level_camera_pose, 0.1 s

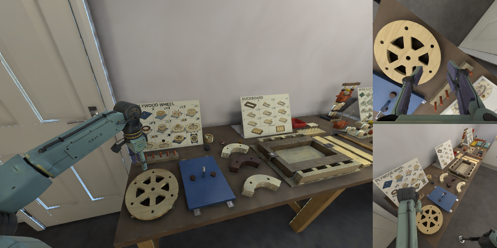R -204 421 397, 0 100 0, -72 0 69, 56. Base. Camera 535, 0 49 87, 100 0 0
R449605349500600500428500569056 B500500500

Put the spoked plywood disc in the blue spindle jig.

R449613349500600500432500573056
